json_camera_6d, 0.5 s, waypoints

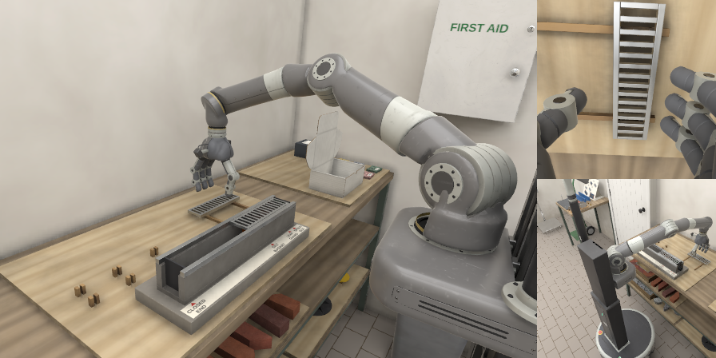R -176 26 1180, -6 94 33, -83 -23 51, 84, tips 0 -55 176, 30 53 178, 0 52 179, -30 52 178. Base. Camera 542, 7 -94 -35
{"arm": {"position": [-0.176, 0.026, 1.180], "rotation": [-0.554, 0.248, -0.795, -0.830, -0.233, 0.506], "gripper": 0.084, "thumb": [0.000, -0.055, 0.176], "index": [0.030, 0.053, 0.178], "middle": [0.000, 0.052, 0.179], "ring": [-0.030, 0.052, 0.178]}, "base": [0.000, 0.000, 0.000]}

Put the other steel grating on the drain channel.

{"arm": {"position": [-0.181, 0.031, 1.190], "rotation": [-0.554, 0.252, -0.793, -0.830, -0.244, 0.502], "gripper": 0.084, "thumb": [0.000, -0.055, 0.176], "index": [0.030, 0.053, 0.178], "middle": [0.000, 0.053, 0.179], "ring": [-0.030, 0.052, 0.178]}, "base": [0.000, 0.000, 0.000]}
